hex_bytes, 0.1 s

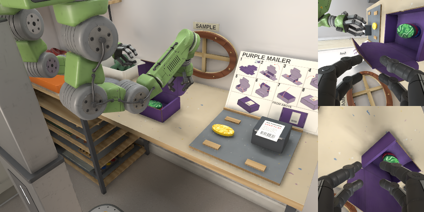R 53 496 992, -14 92 37, -98 -9 -15, 30, tips 19 -23 146, 18 23 146, -18 23 146, -18 -23 146. L -172 437 1229, 80 31 -51, -23 95 22, 29, tips 19 23 146, 18 -23 146, -18 -23 146, -18 23 147. Base. Camera 682, -4 51 86, 100 7 0

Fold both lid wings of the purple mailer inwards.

7F97B07D57B57DE758C178008008008008008008008008008008008007DF8287F87A1883970C44800800800800800800800800800800800800800800800
